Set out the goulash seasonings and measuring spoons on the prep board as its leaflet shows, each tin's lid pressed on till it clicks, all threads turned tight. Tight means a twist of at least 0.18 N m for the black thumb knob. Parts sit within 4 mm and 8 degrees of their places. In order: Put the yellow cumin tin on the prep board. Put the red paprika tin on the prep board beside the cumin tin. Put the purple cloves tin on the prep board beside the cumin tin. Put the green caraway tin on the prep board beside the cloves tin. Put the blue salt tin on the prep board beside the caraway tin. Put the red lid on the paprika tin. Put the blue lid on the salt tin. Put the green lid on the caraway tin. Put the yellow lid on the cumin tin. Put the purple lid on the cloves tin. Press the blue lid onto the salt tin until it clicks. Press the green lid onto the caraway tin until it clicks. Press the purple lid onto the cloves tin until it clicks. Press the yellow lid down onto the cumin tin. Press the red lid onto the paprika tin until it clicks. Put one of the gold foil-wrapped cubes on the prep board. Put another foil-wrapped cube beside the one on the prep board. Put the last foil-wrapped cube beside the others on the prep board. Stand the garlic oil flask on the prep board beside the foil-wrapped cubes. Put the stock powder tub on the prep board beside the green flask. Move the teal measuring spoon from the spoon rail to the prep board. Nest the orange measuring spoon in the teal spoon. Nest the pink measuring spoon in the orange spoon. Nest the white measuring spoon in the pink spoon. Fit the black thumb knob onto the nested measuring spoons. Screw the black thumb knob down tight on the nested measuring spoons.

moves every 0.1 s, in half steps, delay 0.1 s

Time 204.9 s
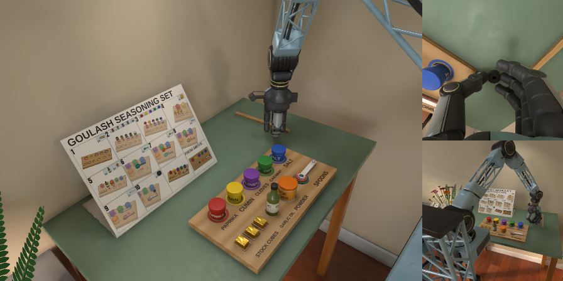C535 R554657483500600500499500600024t500478675i530517677m500525679r470518676e560500408

R516488484500440500500i500503501m500494499r500503501
R516488484500440500500t500500499m500495499
R520488482500440500500i500502501m500496499r500502501
R520490482500440500500i500501500m500495498
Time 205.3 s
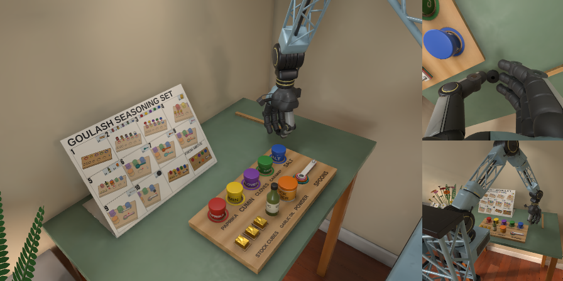C535 R558655480500600500455500589025t500475676i530520678m500523679r470521677e569494408

R519490480498440501500t500504499i500499500r500499500
R517488481498440501500t500506498i500498499m500494498r500498499e533482498
R516490480500442500500t500508498m500494498r500497499e530482497
R513492479500440500500t500507498
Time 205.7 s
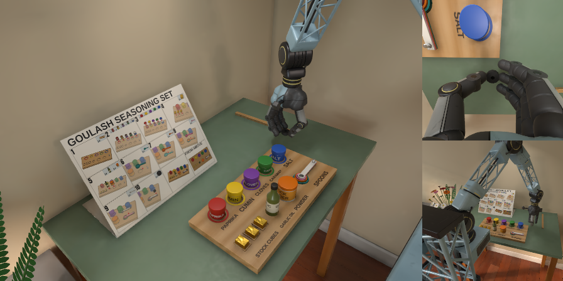C535 R561653475499600500420500560023t500476675i530519677m500523678r470520677e577490408

R516492480500440500500m500493498r500499500
R518492479500440500500t500504499m500493498
R515492478500440500500m500494498
R513492479500440500500t500503499r500501500
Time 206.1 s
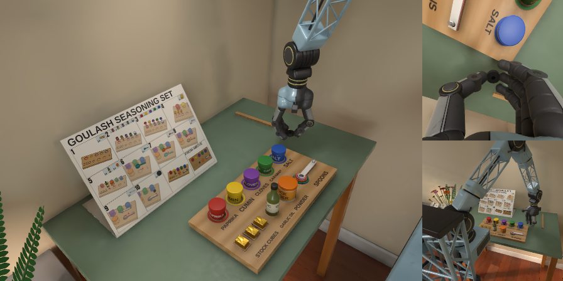C535 R565651471500600500402499518023t500477675i530518677m500524678r470519677e585487408

R515494478497440499500
R515494478498440501500t500502499i500501500
R512494477500440500500m500493498
R511494475500440500500t500503499
